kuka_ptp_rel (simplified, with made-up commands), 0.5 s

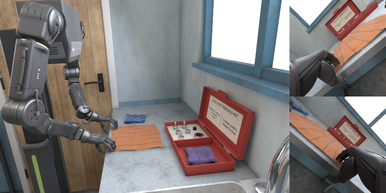R joints -15 24 -68 84 -77 -61 113, 220 -75 0, 38 0 -93, 93 0 38, 47, tips 13 11 105, 17 71 106, 3 72 105, -11 68 103, -22 68 94. L joints -22 31 -58 88 -82 -53 118, 222 146 1, 37 0 -93, -93 -1 -37, 46, tips 12 -11 105, 18 -68 105, 3 -70 105, -11 -68 102, -23 -69 92. Torso joints 935. Base. Camera 348 -926 514, 8 96 -28, 99 -9 -5

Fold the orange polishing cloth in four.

R: PTP_REL {A1 -0.41, A2 0.18, A3 -0.07, A4 0.65, A5 -0.10, A6 -0.33, A7 -0.32}
R: GRIP(33.4)
R: SET_thumb({thumb_x 0.2, thumb_y 6.2, thumb_z 0.0})
R: SET_index({index_x 0.0, index_y -7.3, index_z 0.0})
R: SET_middle({middle_x -0.1, middle_y -4.9, middle_z 0.3})
R: SET_ring({ring_x 0.0, ring_y -5.3, ring_z 0.0})
R: SET_little({little_x -0.4, little_y 5.4, little_z -0.5})
L: PTP_REL {A1 -0.56, A2 0.27, A3 -0.10, A4 0.58, A5 -0.23, A6 -0.41, A7 -0.04}
L: GRIP(31.0)
L: SET_thumb({thumb_x 0.2, thumb_y -6.6, thumb_z 0.0})
L: SET_index({index_x 0.0, index_y 5.1, index_z 0.1})
L: SET_middle({middle_x 0.1, middle_y 6.3, middle_z 0.1})
L: SET_ring({ring_x 0.0, ring_y 5.1, ring_z 0.0})
L: SET_little({little_x -0.1, little_y 5.8, little_z 0.0})
